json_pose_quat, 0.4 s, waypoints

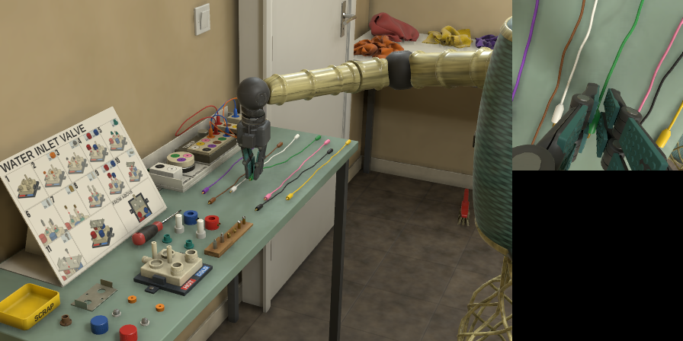R 799 -126 57, 4 -10 -99, -99 -11 -3, 10. Base. Camera -23 1583 906, 39 -82 -41, -90 -43 0
{"arm": {"position": [0.799, -0.126, 0.057], "rotation": [0.025, 0.743, -0.668, 0.049], "gripper": 0.010}, "base": [0.000, 0.000, 0.000]}

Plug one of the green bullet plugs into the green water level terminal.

{"arm": {"position": [0.822, -0.104, 0.087], "rotation": [0.124, 0.779, -0.567, 0.237], "gripper": 0.000}, "base": [0.000, 0.000, -0.001]}
